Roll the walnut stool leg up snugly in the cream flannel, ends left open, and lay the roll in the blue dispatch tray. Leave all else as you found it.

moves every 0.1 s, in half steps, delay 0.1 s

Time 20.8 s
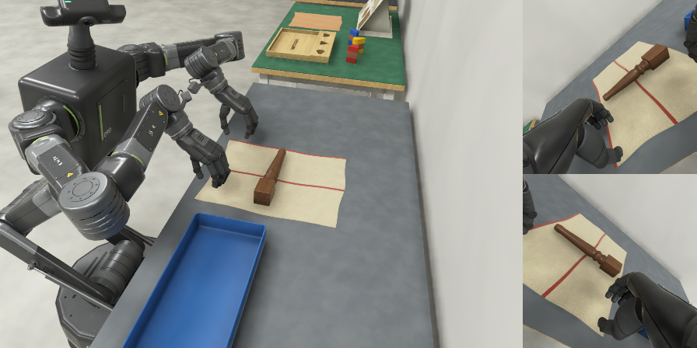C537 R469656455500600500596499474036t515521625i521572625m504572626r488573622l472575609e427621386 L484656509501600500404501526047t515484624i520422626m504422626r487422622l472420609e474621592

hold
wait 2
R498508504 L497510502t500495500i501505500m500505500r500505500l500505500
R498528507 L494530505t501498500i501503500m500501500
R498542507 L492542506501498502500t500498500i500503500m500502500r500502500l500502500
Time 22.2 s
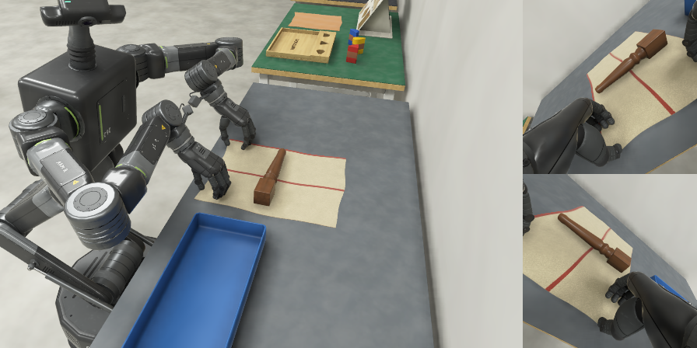C537 R470666456501600500597499474036t515521625i521572625m504572626r488573622l472575609e427627386 L483666509500600500403500526036t515479625i521428626m504427625r487427622l472425609e473627593

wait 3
R497500500 L500500500
hold
R498502501 L498502501
Li500499500
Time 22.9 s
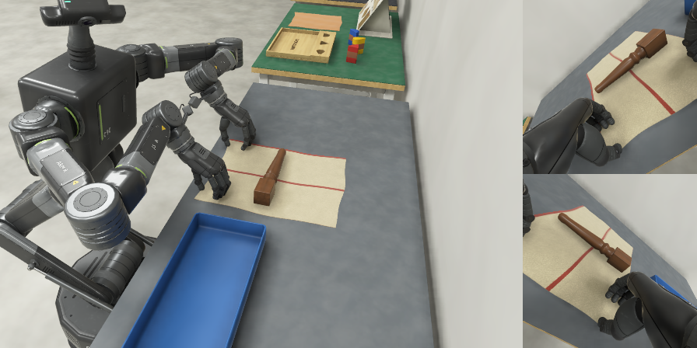C537 R469666456500600500597500474036t515522624i521572625m504572626r488573622l472575609e427627386 L483666509500600500403500526036t515479625i521429626m504428625r487427622l472425609e473627593

Li500499499
Li500499499
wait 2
Rt500503500i500497500m500497500r500497500l500497500 L497502500t500497500i500501501m500503500r500503500l500503500
R502504499t500505500i500495500m500494500r500495500l500495500 L500506500t500495500i500503501m500505500r500505500l500505500
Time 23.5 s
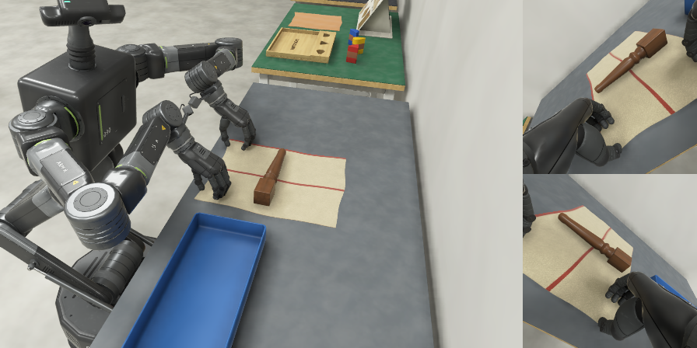C537 R470666456500600500597500474036t515521624i521572625m504572626r488573622l472575609e427627386 L483666509500600500403500526036t515479624i521428625m504428625r487427622l472425609e473627593

R503508498i500495500r500495500l500495500 L504510499i500504500m500505500r500505500l500505500
R506508498t501505500i500495500m500494500r500495500l500495500 L504510499t500495500i500506500m500505500r500505500l500505500
R506508498t501505500i500495500m500494500r500495500l500495500 L506510498t500495500i500506500m500505500r500505500l500505500
R508508497t501505500i500495500m500494500r500495500l500495500 L509508498i500505500m500505500r500505500l501505500
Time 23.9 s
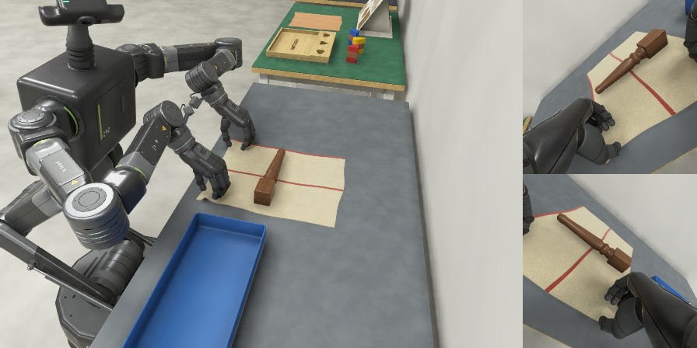C537 R470666456500600500597500474027t514524625i521566625m504566626r488567622l472569609e427627386 L484666509500600500403500526028t514476625i521432626m504433625r487433622l472431609e473628593

R508508497t500506500i500495500m500494500r500495500l500495500 L509508498t501494500i500506500m500505500r500506500l501505500
R508508497t500506500i500495500m500494500r500495500l500494500 L507508500t501494500i500505500m500505500r500506500l500505500
R508506497t500506500i500495500m500494500r500495500l500494500 L507508500t501494500i500505500m500505500r500506500l500505500
R508506497t501507500i500494500m500494500r500495500l501494500 L507508500t501494500i500506500m500505500r500506500l500505500
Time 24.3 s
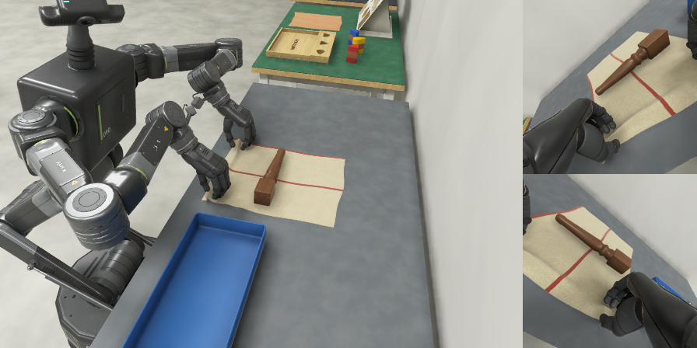C537 R472666456500600500597500474016t514529625i521560626m504559626r488560622l472562609e427627386 L485666509500600500403500526016t514470625i521439626m504440625r487440622l472437609e474628593

R508506497t501507500i500494500m500494500r500495500l501494500 L507508500500500500500t500494500i500505500m500505500r500506500l500505500
R508506497t500507500i500494500m500494500r500495500l500494500 L506506498t500494500i500506500m500505500r500506500l500505500
R506508498t500507499i500494499m500494499r500494500l500494500 L506508498t500494500i500506500m500505500r500506500l500505500
Rt500507499i500494499m500494499r500494500l500494500 L504508499t501494500i500506500m500505500r500506500l500505500
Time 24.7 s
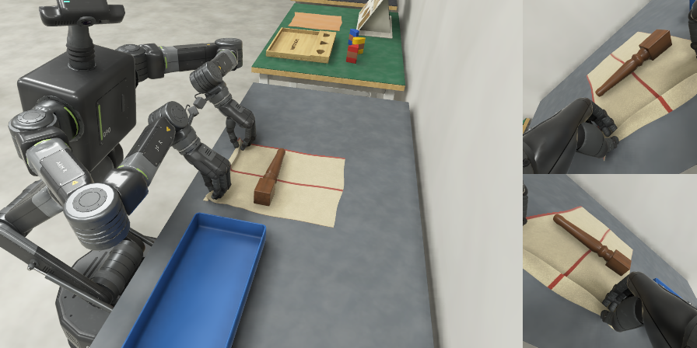C537 R473666455500600500597500474003t515535625i521553626m504552626r488554622l472554609e427627386 L487666508500600500403500526004t514465625i521446626m504446626r487448622l472443609e474628593

R502508499t500502499i500494498m500495499r500494500 Li500506499m500506500l500505500
Rt501503499i500496499m500498499 Lt501498499i500506498m500506499l500506500
Rt501511497i499496498m500497498 Lt501489497i499507498m500503499
R499506498t502518495i499493498m500496498 L498508501t502481494i499510496m500504497
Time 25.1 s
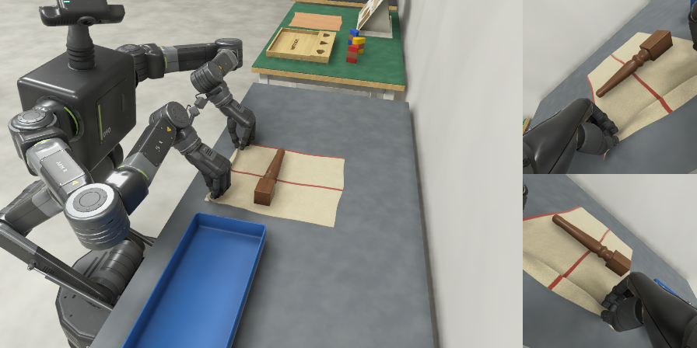C537 R474666455501600500596500474000t514535625i521551625m504549626r488548622l472550609e427627386 L487666508500600500403500526000t514465626i522449626m504450626r487452622l472450610e474628593

Rt502522492i499491496m501494497 Lt503475492i498512495m501504497
Rm501494497
Ri499490496 Lm501506497
Li499512495
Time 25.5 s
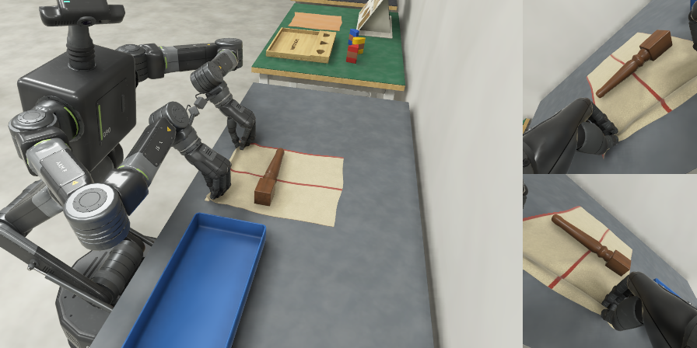C537 R474666455501600500597500474000t515536625i522552626m504550626r488547622l472549609e427627386 L487666508500600500403500526000t514464626i521450626m504449626r487453622l472452609e474628593

Rt502521493
hold
hold
hold
R504490499501500502500 L504490499
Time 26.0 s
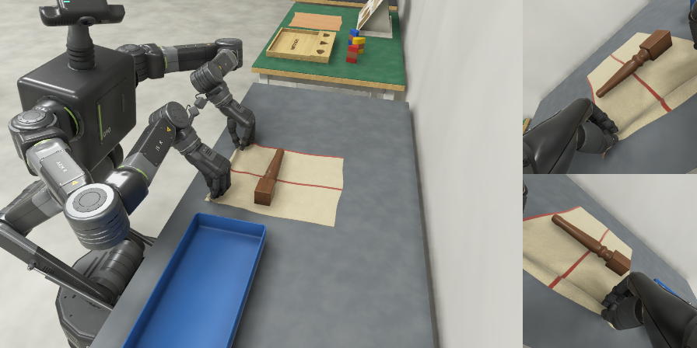C537 R474666455501600500597499474000t515537625i522552626m504550626r488547622l472549609e427627386 L487666508500600500403500526000t514462626i522448626m504449626r487452622l472452609e474628593

R510470497501500504500 L512470499501500504500
R515446496501500504500 L516446498501500504500
R514434495501498504500 L515434496501500504500
R512440496501498504500 L510440497501500504500
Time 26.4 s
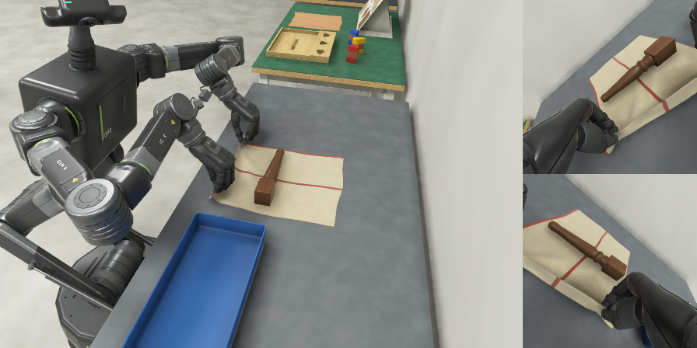C537 R476659454498600501596503474000t515537625i522552626m504551626r488547622l472549609e428624386 L490659508498600501403497526000t515462625i522448626m504449626r487452622l472452609e474625592

R510454497 L509454498
R506474498 L504474499
L502490499
hold
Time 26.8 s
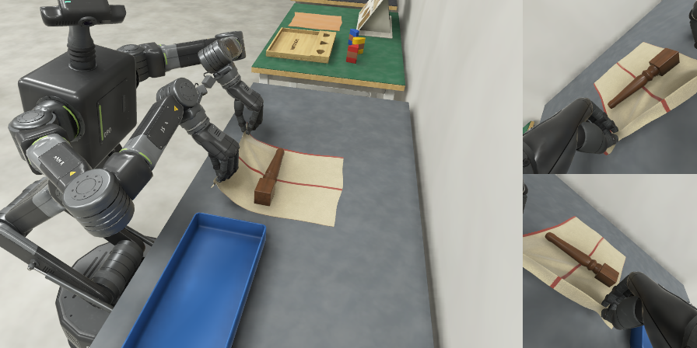C537 R478651454496600501597504475000t515537625i522552626m504551626r488547622l472549609e428620387 L492651507496600501403496526000t515462625i522448626m504449626r487452622l472452609e475620590

hold
hold
hold
hold
R497500500 L498500501
hold
L497500500
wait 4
R513486497502500509500 L510486497502500509500
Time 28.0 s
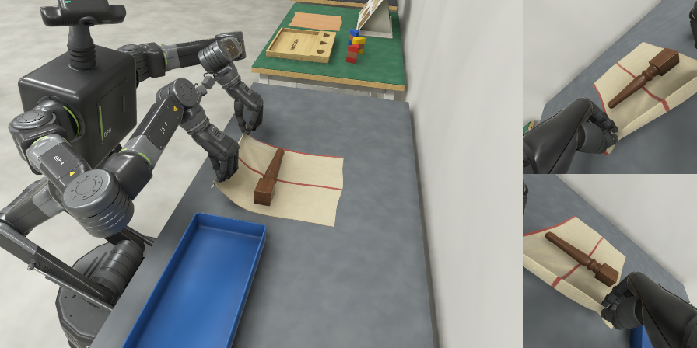C537 R478652454496600501597504475000t515537625i522552626m504551626r488547622l472549609e428620387 L492652507496600501403496526000t515462625i522448626m504449626r487452622l472452609e475621590

R532472493503500518500 L528472494504500515500
R561460484505500524500 L557460486507500522500e513474465
R581458478506500528500e530472535 L578458481508500527500e518470448
R593472477507500530500 L590472476507500530500e520478437
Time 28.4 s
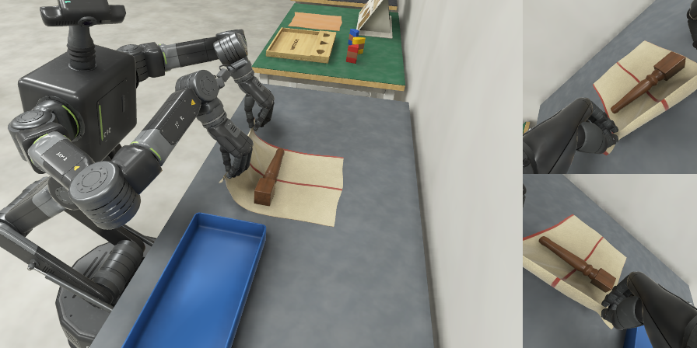C537 R487646451483598504595518475000t515537625i522552626m504551626r488547622l472549609e431618390 L499646505483598505405483525000t515462625i522448626m504449626r487452622l472452609e476618586

R595494476508500527500 L589498478506500528500
R587520479507500525500 L583522480507500525500
R577532482506500521500 L572536483506500521500
R557542486503500513500 L550548490504500515500
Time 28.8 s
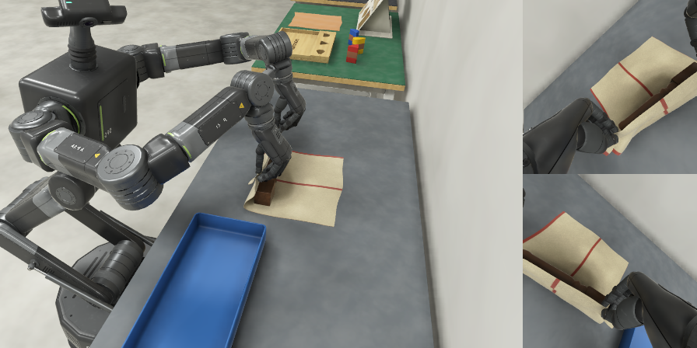C537 R505646447463592510589538477000t515537625i522552626m504551626r488547622l472549609e440615400 L517646500464593510410462524000t515462625i522448626m504449626r487452622l472452609e480615572

R540546490 L529554495
R527544492498500501500 L512552499501498502500
R521538494 L503544500
R512522496500502500500 L500524500500500500500
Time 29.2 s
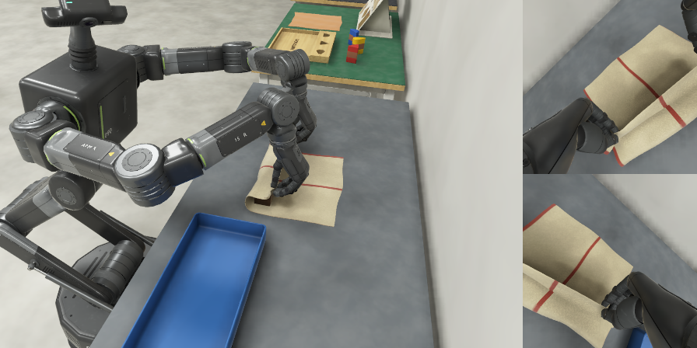C537 R513655445458590510587543477000t515537625i522552626m504551626r488547622l472549609e444618407 L523657499458590511413457523000t515462625i522448626m504449626r487452622l472452609e482620566

R503508498 L500508500
hold
hold
hold
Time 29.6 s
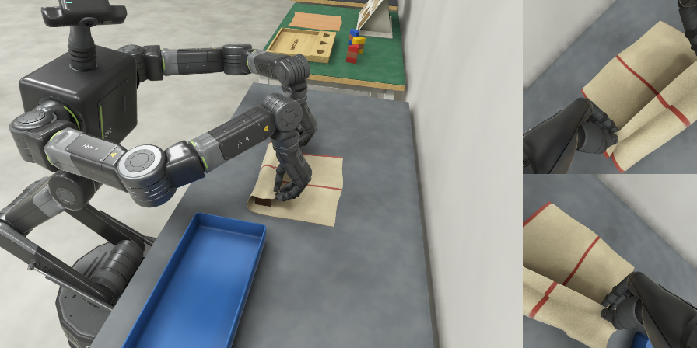C537 R514657444458590511587543477000t515537625i522552626m504551626r488547622l472549609e445620408 L523659499459590511413457523000t515462625i522448626m504449626r487452622l472452609e482622566

R502500499t502517494i499492497m500495497r500502500l499502500 L500498500t502481493i498511496m500504497r500498500l500497500
R503500498t501504497i499503499m500506499r500507500l498509501 L503498500t501495497i499498499m500494499r500492500l498490501
R504498499t500490499i499515500m500513499r499519502l499521501 L504498499t501511499i499485500m500487500r499482500l499479501
R506498498t500484500i499520501m501517500r500520500l501523500 L506498498t501517499i500480500m500484500r500481500l500477500
R504496499t500482501i500517500m500513500r500514499 L506498498t500519500i500481499m500486499r501487500l502485499
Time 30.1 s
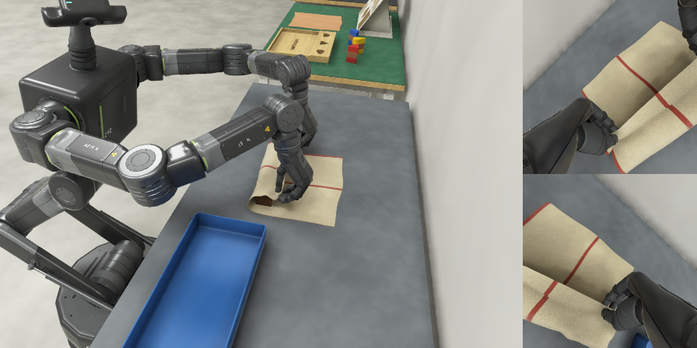C537 R515657444458590511587543477003t515538624i521555625m504556625r487555622l471558610e445620408 L524659499458590511413457523003t515462624i521445626m504443625r487445622l471442610e482622565

R504496499t500490500i500509499m500510500r501508498l502507499 L506496498499500498500t500511500i500491499m500490499r501491499l501493499
R512496499500500493500i500503499r500506499 L519494495498500494500t500504500m500494500r500494500l501497499
R522496496497500487500r500504500 L534490492497500487500
R534496492494500479500e500494503 L549488488495500481500t500499500r500498500e499488483
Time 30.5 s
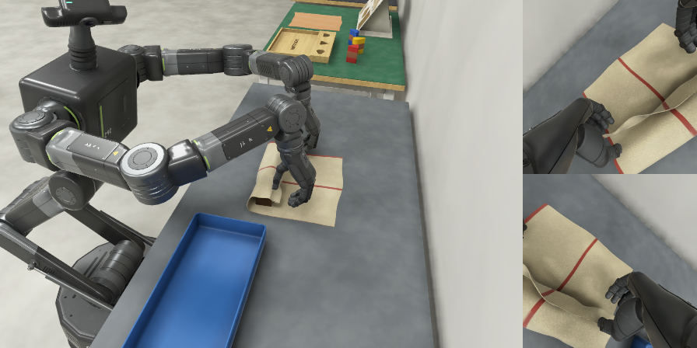C537 R518657443460591510588542477035t515521624i521572625m504571625r488571621l473574610e446620409 L526659498460591510412458523037t515479624i521427625m504429625r488429621l472426609e482621564

R546496488492500473500e500494503 L559486485493500475500t500499500
R553492487493500468500 L566486485493500470500
R555494486493500468500 L566490485494500469500
R555494486493500468500 L565492483493500468500
